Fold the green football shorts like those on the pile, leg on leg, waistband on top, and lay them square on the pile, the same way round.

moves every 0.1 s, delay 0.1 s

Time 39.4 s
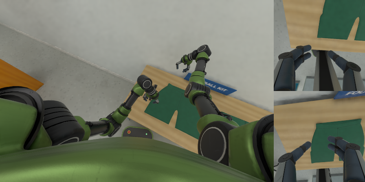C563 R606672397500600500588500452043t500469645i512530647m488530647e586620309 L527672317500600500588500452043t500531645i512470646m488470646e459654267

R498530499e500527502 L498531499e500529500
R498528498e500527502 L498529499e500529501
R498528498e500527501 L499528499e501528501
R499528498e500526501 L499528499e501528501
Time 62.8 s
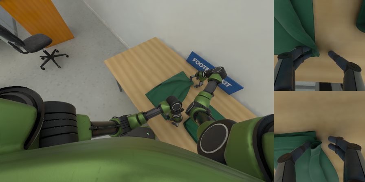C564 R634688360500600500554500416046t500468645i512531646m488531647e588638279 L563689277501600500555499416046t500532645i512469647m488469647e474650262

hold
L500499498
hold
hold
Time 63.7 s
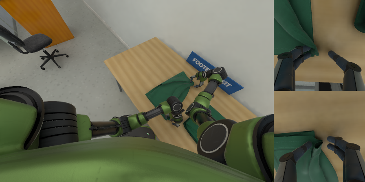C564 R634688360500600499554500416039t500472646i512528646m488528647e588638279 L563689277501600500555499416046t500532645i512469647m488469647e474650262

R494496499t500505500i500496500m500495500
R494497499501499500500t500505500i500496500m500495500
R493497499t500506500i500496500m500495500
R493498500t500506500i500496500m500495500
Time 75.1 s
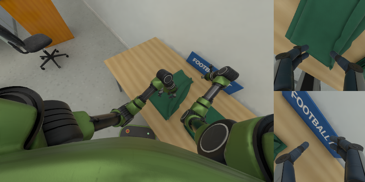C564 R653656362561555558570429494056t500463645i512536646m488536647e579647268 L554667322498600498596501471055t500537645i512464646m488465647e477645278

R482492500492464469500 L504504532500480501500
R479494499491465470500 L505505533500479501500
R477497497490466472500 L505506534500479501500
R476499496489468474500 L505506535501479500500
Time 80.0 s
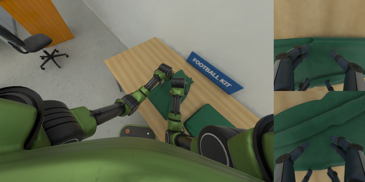C564 R578683334500600500419500441056t500463645i512536646m488536647e553656242 L563684360501600500587500550055t500537645i512464646m488465647e485636291

R497512498501499500500 L500511498
R498508499 L500508499
R499506499
R499503499 L499502499
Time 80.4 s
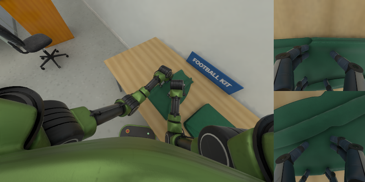C564 R577687334500600500420500440056t500463645i512536646m488536647e553656241 L563687360500600500586500550055t500537645i512464646m488465647e485636291

hold
hold
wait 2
L499501499
L499503499
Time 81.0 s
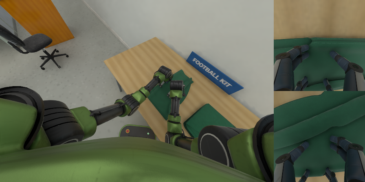C564 R577688334500600500420500440056t500463645i512536646m488536647e553656240 L563688360500600500586500550055t500537645i512464646m488465647e485636291

L499504499
L499505500
L499505500
L499505499
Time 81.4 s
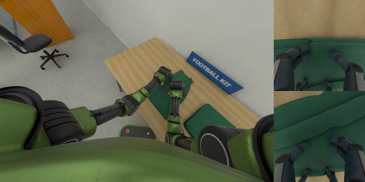C564 R577688334500600500420500440056t500463645i512536646m488536647e553656240 L563689360500600500586500550056t500537645i512464646m488464647e485636291

L499505499
L499506499
L499505499
hold
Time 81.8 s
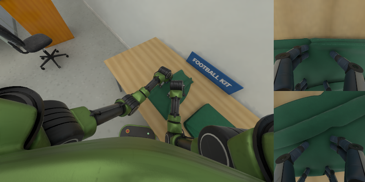C564 R578688334500600500420500440056t500463645i512536646m488536647e553656241 L563690360500600500586500550056t500537645i512464646m488464646e486635292

L499504499
Lt500501501
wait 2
R500500499 L498503499i500501500m500501501
hold
R501502498499499500500 Li500501501
R501502497
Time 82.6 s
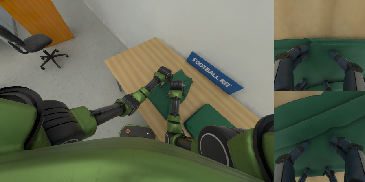C564 R578688334500600500420500440056t500463645i512536646m488536647e553656241 L563690360500600500586500550056t500537646i512464646m488464646e486635292

R503502496
R504501494 Li500501500
R506500492 Lt500501500m500501501
R507500489
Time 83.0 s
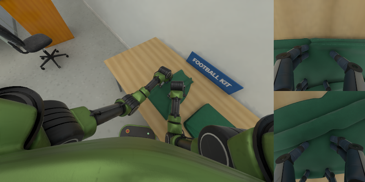C564 R579689332500600500421500439056t500463645i512536646m488536647e553656240 L563690360500600500586500551056t500537646i512464647m488464647e486635292

R508499487
R509499486
R510499486
R510500486 Lt500502500
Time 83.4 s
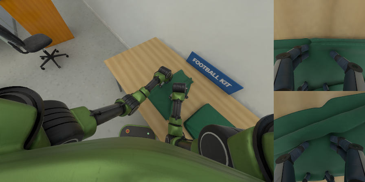C564 R582689328500600500421499439056t500463645i512536646m488536647e552656236 L563690360500600500586500551056t500537646i512464647m488464647e486635292

R509499487 Lt500502499
R509499487
R509499487
R509499487500501499500 Lt500501500
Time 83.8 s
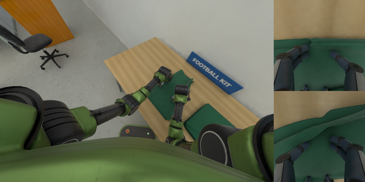C564 R585689324500600500421499439056t500463645i512536646m488536647e551656233 L563690360500600499586500551057t500538645i512464647m488464647e486635292

R509499487 Lm500501500
R509499487 Li500500499
R509499487 Lt500500501
R509499488500501500500
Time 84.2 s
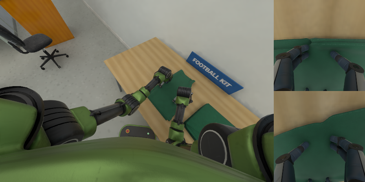C564 R588689320500600500420500440056t500463645i512536646m488536647e550656230 L563690360500600499586500550057t500538645i512464646m488464646e486635292

R508499488
R508499488
R509498487500501500500 Lt500499500
R509498487 Li500500501
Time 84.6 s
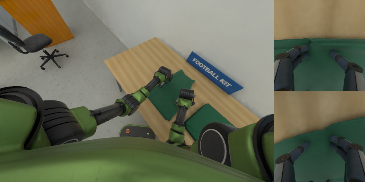C564 R590689317500600500420500441056t500463645i512536646m488536647e549656228 L563690360500600500586500550056t500538646i512464646m488464646e486635292

R509497488500502500500
R508497488 Lm500501501
R508497489500502499500
R508497489 Li500501500
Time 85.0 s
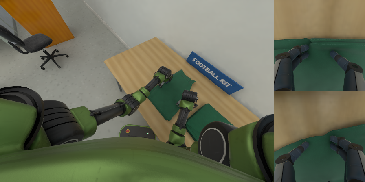C564 R593688313500600500419500442056t500463645i512536646m488536647e548656226 L563690361500600500586500550056t500537646i512464647m488464646e486635292

R507497491
R505497493500501500500
R503498495
R502499496
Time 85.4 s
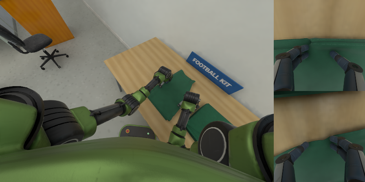C564 R596687310500600500418500443056t500463645i512536646m488536647e547655225 L563690361500600500586500550056t500537646i512464647m488464647e486635292

hold
hold
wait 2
R498498501
R498497502
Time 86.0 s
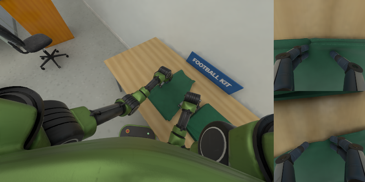C564 R596687309500600500418500443056t500463645i512536646m488536647e547655224 L563690361500600500586500550056t500537646i512464647m488464647e486635292

R496495504500501500500
R495495506 Lm500502500
R494495509
R493496511500501500500
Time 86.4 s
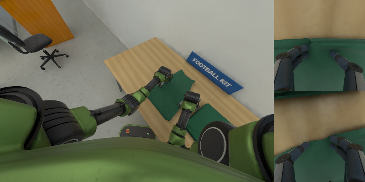C564 R595686311500600500417500444056t500463645i512536646m488536647e547656225 L563690361500600500586500550056t500537646i512464647m488464647e486635292

R491497513
R491499513500501500500 Lt500500499
R491500513500501500500
R492501512 Lm500502501
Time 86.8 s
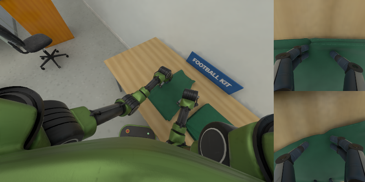C564 R593685314500600500417500444056t500463645i512536646m488536647e549656228 L563690360500600500586500550056t500537645i512464647m488464646e486635292

R493504509500501500500
R495507506 Lt500500501
R497508503
R498506502
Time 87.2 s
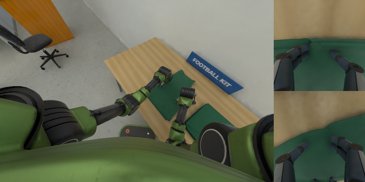C564 R591687318500600499416500445056t500463645i512536646m488536647e550656230 L563690360500600499586500550056t500537645i512464647m488464647e486635292

R499504501
R499502500
hold
hold
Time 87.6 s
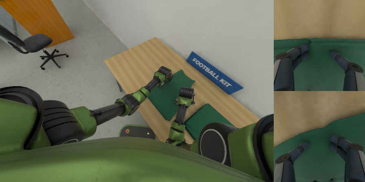C564 R591688318500600500416500445056t500463645i512536646m488536647e550656230 L563690360500600500586500550056t500537646i512464647m488464647e486635292

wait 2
R499501499
R499503499
R499504499 Lm500502500
R499504500
